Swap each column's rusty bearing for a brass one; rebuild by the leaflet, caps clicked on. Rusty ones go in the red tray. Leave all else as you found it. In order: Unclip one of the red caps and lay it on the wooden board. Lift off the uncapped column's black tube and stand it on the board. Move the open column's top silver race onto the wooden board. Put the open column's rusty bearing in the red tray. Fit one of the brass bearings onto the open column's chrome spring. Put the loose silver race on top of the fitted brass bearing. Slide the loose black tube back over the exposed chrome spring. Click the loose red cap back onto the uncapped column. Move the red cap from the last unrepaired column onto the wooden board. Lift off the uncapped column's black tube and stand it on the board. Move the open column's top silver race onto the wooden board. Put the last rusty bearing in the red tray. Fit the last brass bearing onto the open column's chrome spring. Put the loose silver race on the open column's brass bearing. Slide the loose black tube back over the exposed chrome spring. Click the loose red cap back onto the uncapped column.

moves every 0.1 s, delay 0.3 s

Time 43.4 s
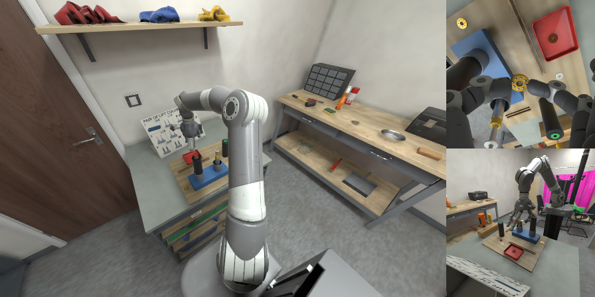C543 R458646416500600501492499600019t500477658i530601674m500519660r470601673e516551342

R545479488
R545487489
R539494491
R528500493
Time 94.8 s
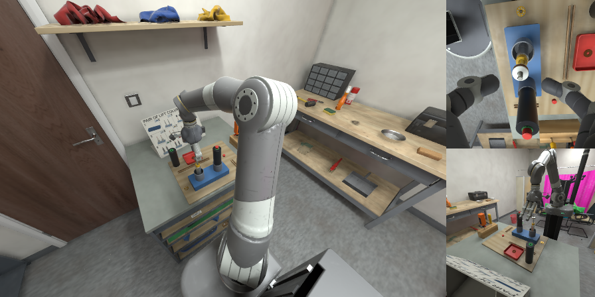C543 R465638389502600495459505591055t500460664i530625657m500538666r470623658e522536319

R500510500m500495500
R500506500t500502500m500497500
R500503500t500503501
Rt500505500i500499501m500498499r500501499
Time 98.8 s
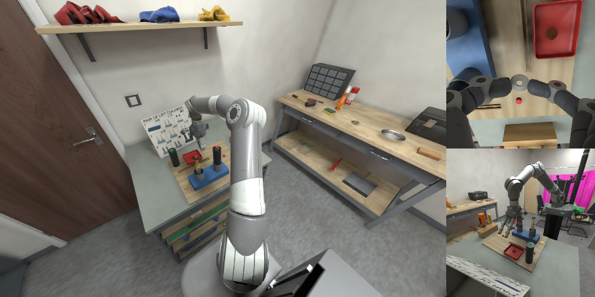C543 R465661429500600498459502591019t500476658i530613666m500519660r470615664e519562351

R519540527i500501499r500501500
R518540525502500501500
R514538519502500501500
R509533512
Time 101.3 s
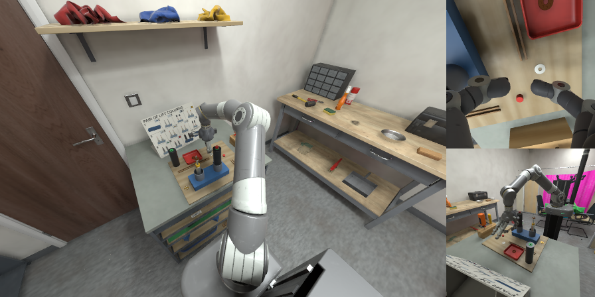C543 R475669434499600502475498597025t500475658i530622659m500523660r470625657e524565353

R493463467497507499500
R491465465497506500500e500477472
R491469461i500504496
R491475458
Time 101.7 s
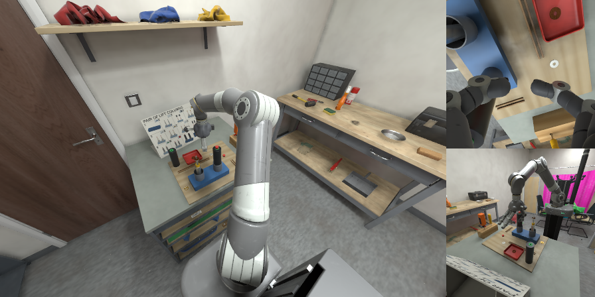C543 R472651420500600501487499599025t500475658i530622659m500524660r470624657e523550340

R490484457498500500500
R491494460
R493502470498500499500
R496507482
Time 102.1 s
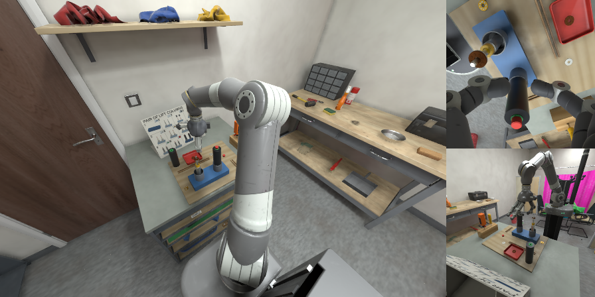C543 R468638403500600500493500600025t500475658i530622659m500524660r470624657e522539325

R497506492
R500502498
hold
hold
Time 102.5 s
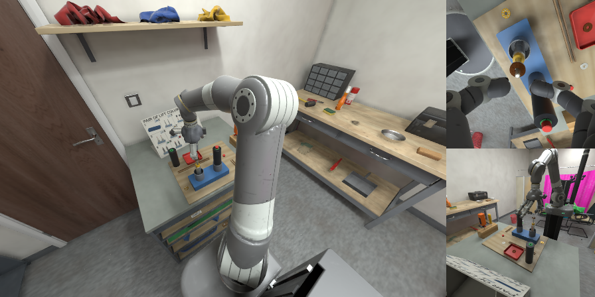C543 R465638389501600498493502600025t500475658i530622659m500524660r470624657e520534316

R500506500
R500512500
R500515500
R500515500
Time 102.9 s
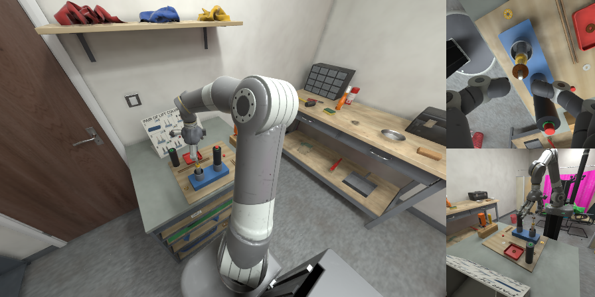C543 R465638389501600498493502600025t500475658i530622659m500524660r470624657e520534316

R500511500
R500507500
R500504500
Re504502502
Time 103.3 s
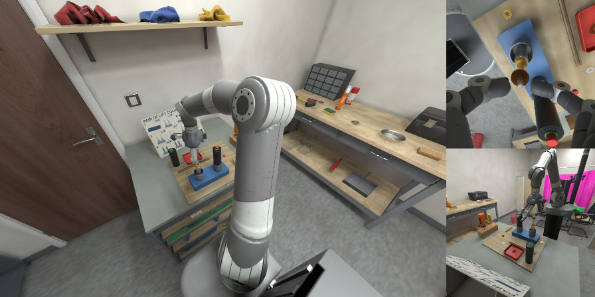C543 R465644389501600497493503600025t500475658i530622659m500524660r470624657e521536319

hold
hold
Rt500504500i500503498m500495500
Rt500505500
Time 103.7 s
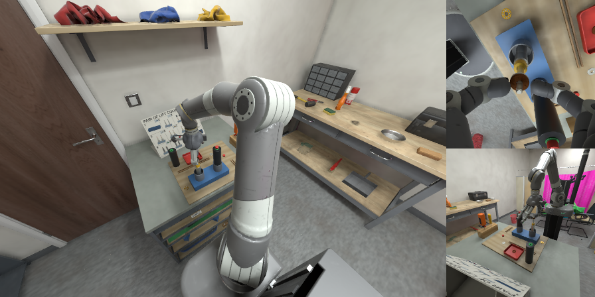C543 R465646389501600498493502600025t500475658i530622659m500524660r470624657e521536320

Rm500494500
Rt500504500m500495500
Rt500500499i500500501m500497498r500499501
Rt500501498i500494505m500495497r500494505
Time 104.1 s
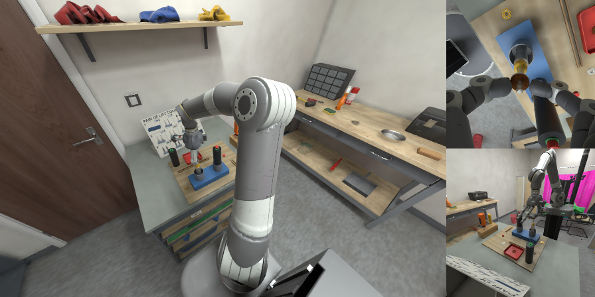C543 R465646389501600498493502600020t500477658i530624658m500520661r470624657e522536320

Ri500493506r500493506
Rt500504498i500491507m500495498r500492506
R500499500i500496503r500492506
R500494500i500498501r500492506
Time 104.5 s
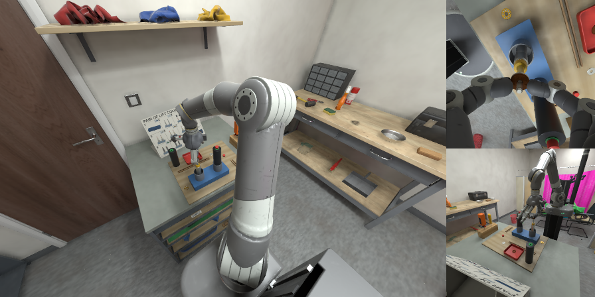C543 R465646389501600498493502600017t500477658i530623658m500518660r470623659e521536320

R500489500r500492505
R500487499i500502499r500492505
R500486500r500493504
R500485502r500493504
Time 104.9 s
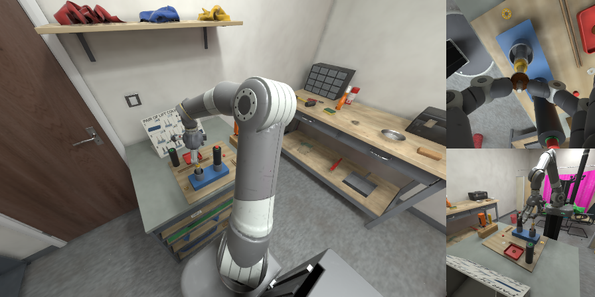C543 R465645389501600498493502600017t500478658i530609669m500518660r470613666e521536320

R499485504
R495489515500501500500
R492496528500502500500
R490506540500502500500
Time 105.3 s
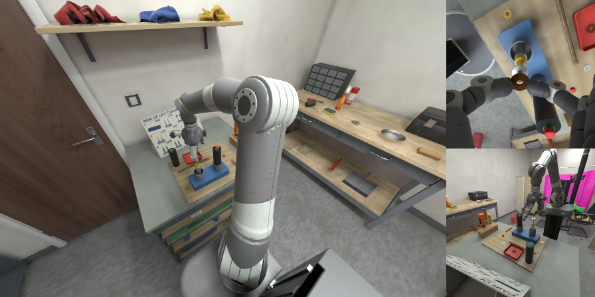C543 R465639389501600498493502600017t500478658i530609670m500518660r470604672e521535317

R488514546500503500500
R487521545500503500500e492531544
R487527543501503500500e490532540
R489532540502503500500e488532535
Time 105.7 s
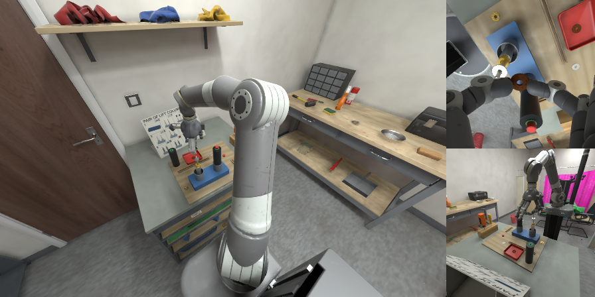C543 R462637400500600498495502600017t500478658i530609669m500518660r470601673e519540327

R489536537502503500500
R490538535502503501500
R491539535502503501500
R491540534502504500500
